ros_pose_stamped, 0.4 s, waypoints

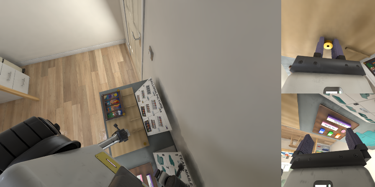R 74 -210 1077, -20 7 -98, -7 -100 -6, 94. L 119 134 843, 0 0 -100, 91 -41 0, 25. Base. Camera 207 31 1796, 30 20 -93, 56 -83 0
right_pose: {position: {x: 0.0745, y: -0.2104, z: 1.0772}, orientation: {x: -0.994, y: 0.031, z: 0.104, w: 0.033}}
right_gripper: {position: 0.0940}
left_pose: {position: {x: 0.1192, y: 0.1344, z: 0.8434}, orientation: {x: -0.841, y: -0.541, z: -0.001, w: 0.002}}
left_gripper: {position: 0.0246}
base: {forward: 0.0000, left: 0.0000, turn_left: 0.000}

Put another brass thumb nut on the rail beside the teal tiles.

right_pose: {position: {x: 0.0744, y: -0.2104, z: 1.0772}, orientation: {x: -0.994, y: 0.031, z: 0.104, w: 0.033}}
left_pose: {position: {x: 0.1192, y: 0.1344, z: 0.8634}, orientation: {x: -0.841, y: -0.541, z: -0.001, w: 0.002}}
left_gripper: {position: 0.0000}
base: {forward: 0.0001, left: 0.0001, turn_left: 0.000}
